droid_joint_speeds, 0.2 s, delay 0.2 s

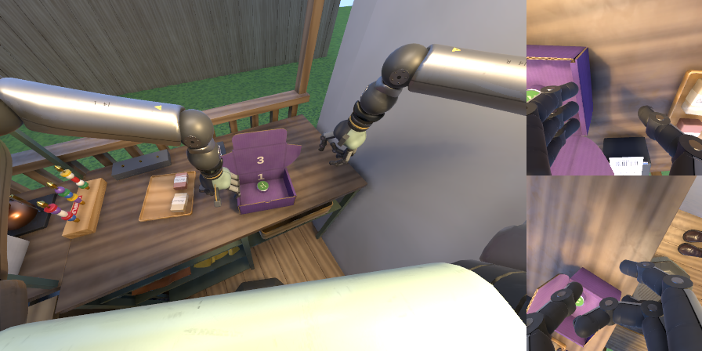R joints 116 59 -115 111 -73 10 -79, 524 -308 203, 14 12 -98, -75 -63 -18, 6, tips 0 -45 145, 23 15 147, 0 -21 98, -23 14 147. L joints 106 24 -114 118 -69 -4 93, 473 95 124, 16 1 -99, -2 100 1, 66, tips 0 36 145, 23 -48 147, 0 -48 147, -23 -47 147. Torso joints 762. Base. Head -7 53. Camera 129 -11 658, 59 -7 -80, -12 -99 0

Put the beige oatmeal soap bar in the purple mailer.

[0.01, 0.00, 0.00, -0.01, -0.01, 0.01, -0.01, 0.95, 0.000, 0.000, 0.000, 0.000, 0.000, 0.000, 0.000, 0.000, 0.000, 0.000, 0.000, 0.000, 0.17, 0.59, -0.20, 0.26, 0.04, 0.06, -0.46, 0.47, 0.000, 0.000, 0.000, 0.000, 0.000, 0.000, 0.000, 0.000, 0.000, 0.000, 0.000, 0.000, -0.004, 0.000, 0.000, 0.00, 0.00, 0.00]
